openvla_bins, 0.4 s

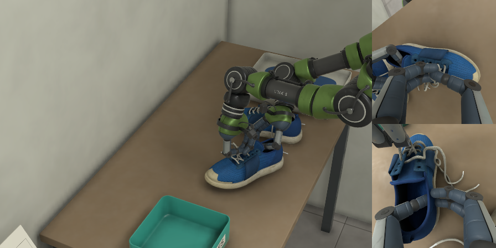R 212 72 1868, -57 80 17, -47 -50 73, 1, tips 0 -13 125, 12 3 126, -12 7 130. L 163 83 1776, 30 72 63, -76 58 -30, 0, tips 0 1 128, 12 -1 129, -12 -4 133. Base. Camera 1213, -1 -81 -59

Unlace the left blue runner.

128 128 128 128 128 128 0 128 128 128 128 128 128 128 128 128 127 128 128 128 128 128 0 128 127 128 128 129 128 128 129 128 128 128 128
